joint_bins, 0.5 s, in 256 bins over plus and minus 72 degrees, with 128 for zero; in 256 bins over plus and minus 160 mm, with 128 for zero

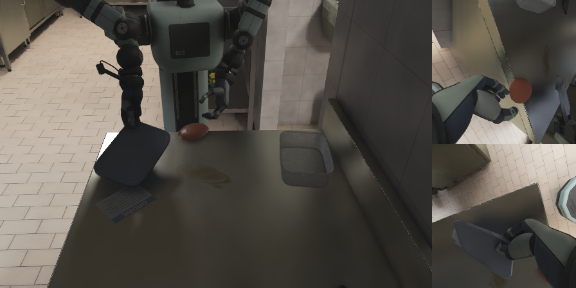R joints 140 34 41 113 49 10 150, 586 -226 957, 97 10 -23, -20 -20 -96, 0, tips 13 34 104, 17 45 105, 4 44 105, -10 41 101. L joints 143 9 28 137 -2 39 110, 452 -9 921, 49 -87 -7, -41 -30 86, 30, tips 13 -20 104, 18 -62 105, 4 -63 105, -10 -63 102. Torso joints 620. Camera 1465 -193 1471, -81 18 -55, 21 98 0

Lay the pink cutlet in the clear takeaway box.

128 128 128 128 128 128 128 0 128 128 128 128 128 128 128 128 128 128 128 128 120 125 132 126 130 132 177 95 128 128 128 128 130 128 128 131 128 128 128 128 127
